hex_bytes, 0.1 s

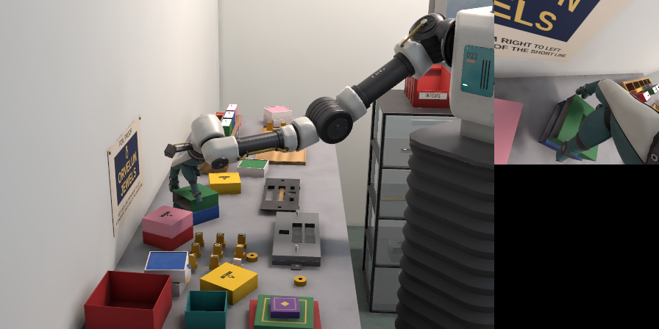R -162 664 1625, 6 100 5, -62 0 78, 96, tips 15 -12 123, 24 106 124, 7 106 125, -10 40 66, -21 39 59. Base. Camera 738, 0 34 94, 100 0 0

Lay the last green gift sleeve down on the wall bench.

800800800800800800000800800800800800800800800800800800800800800800800800800
